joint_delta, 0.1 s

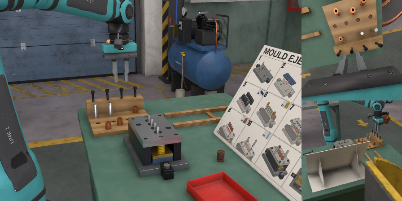R joints -47 -14 117 0 78 -44, 364 322 130, 0 -1 -100, -100 -1 0, 25. Camera 171 -744 431, 26 91 -34, 96 -27 -1

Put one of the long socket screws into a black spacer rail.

R500500502502495500500
